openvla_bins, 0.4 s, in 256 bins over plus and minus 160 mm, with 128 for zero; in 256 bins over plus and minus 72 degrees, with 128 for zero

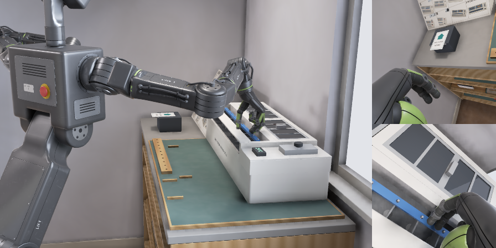R 213 13 1660, -31 93 20, 94 27 21, 37, tips 15 21 125, 24 73 126, 7 73 125, -10 40 66, -21 39 59. L -391 -143 2008, -1 96 27, -60 21 -77, 47, tips 15 -16 125, 24 -78 126, 6 -78 126, -10 -40 66, -21 -39 59. Base. Camera 639, 1 -97 -26

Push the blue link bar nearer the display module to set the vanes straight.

123 126 126 128 128 128 96 128 128 128 128 128 128 128 128 128 128 128 128 128 128 128 128 128 128 128 128 128 126 128 128 128 128 128 128 128 128 128 128 128 128 128 128 128 128 128 128
